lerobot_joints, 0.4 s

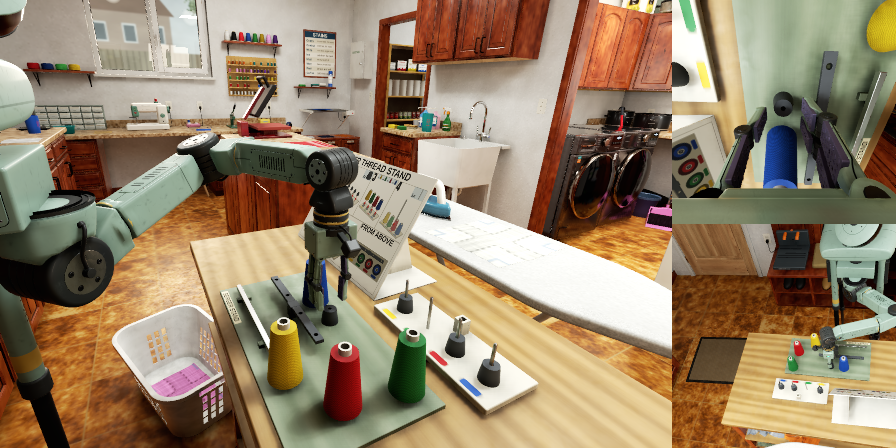R joints -47 107 79 113 70 92 20, 650 -94 72, 0 0 -100, -100 -4 0, 44. Torso joints 618. Base. Camera 383 -638 448, 42 83 -36, 89 -45 2
{"j1.pos": -47.2, "j2.pos": 107.3, "j3.pos": 79.4, "j4.pos": 113.0, "j5.pos": 70.0, "j6.pos": 92.4, "j7.pos": 19.9, "grip.pos": 37, "t1.pos": 617.7, "forward.pos": 0.0, "left.pos": 0.0, "turn_left.pos": 0.0}

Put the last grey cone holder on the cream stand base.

{"j1.pos": -47.1, "j2.pos": 107.0, "j3.pos": 79.9, "j4.pos": 113.0, "j5.pos": 70.3, "j6.pos": 92.2, "j7.pos": 19.8, "grip.pos": 37, "t1.pos": 617.6, "forward.pos": -0.2, "left.pos": 0.1, "turn_left.pos": 0.0}
